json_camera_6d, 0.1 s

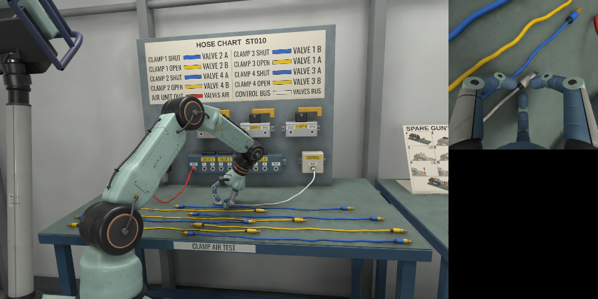R -9 215 1251, -45 85 27, -27 -42 87, 23, tips 0 -20 132, 17 10 132, -17 10 133. Base. Camera 463, -4 -98 -19
{"arm": {"position": [-0.009, 0.215, 1.251], "rotation": [-0.853, -0.316, -0.416, -0.269, -0.418, 0.868], "gripper": 0.023, "thumb": [0.000, -0.020, 0.132], "index": [0.017, 0.010, 0.132], "middle": [-0.017, 0.010, 0.133]}, "base": [0.000, 0.000, 0.000]}

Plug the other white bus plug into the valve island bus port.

{"arm": {"position": [-0.009, 0.218, 1.251], "rotation": [-0.852, -0.316, -0.417, -0.268, -0.420, 0.867], "gripper": 0.018, "thumb": [0.000, -0.016, 0.133], "index": [0.013, 0.008, 0.132], "middle": [-0.012, 0.007, 0.133]}, "base": [0.000, 0.000, 0.000]}
